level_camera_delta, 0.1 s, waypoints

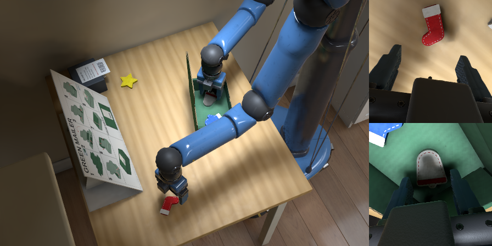R 58 1430 973, 0 100 0, -92 0 39, 58. L -79 1382 562, 0 100 0, -73 0 68, 84. Base. Camera 1468, -3 86 51, 100 3 0

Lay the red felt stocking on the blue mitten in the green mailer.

R503455508500500500531 L500500500 B500500500
